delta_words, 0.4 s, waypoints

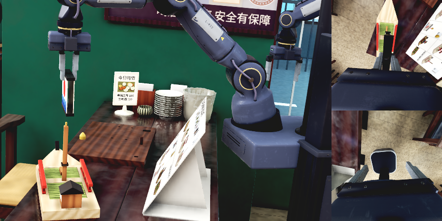R 480 374 2024, 0 100 0, 97 0 25, 110. L -245 315 1465, 1 100 1, 96 -1 28, 21. Base. Camera 1433, 2 26 97, 100 -8 0

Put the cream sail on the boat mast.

R right 1 away 1 L left 2 down 107 near 2 tipnear 1 tipleft 1 close 21 B500500500
